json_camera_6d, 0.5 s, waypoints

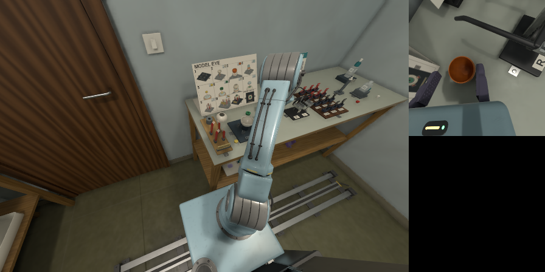R 458 -211 846, 39 -11 92, 86 39 -32, 72. Base. Camera 601, 0 -63 -78
{"arm": {"position": [0.458, -0.211, 0.846], "rotation": [0.325, -0.913, -0.247, 0.863, 0.393, -0.318], "gripper": 0.072}, "base": [0.000, 0.000, 0.000]}

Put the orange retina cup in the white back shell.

{"arm": {"position": [0.455, -0.204, 0.880], "rotation": [0.325, -0.913, -0.247, 0.863, 0.394, -0.318], "gripper": 0.072}, "base": [0.000, 0.000, 0.000]}
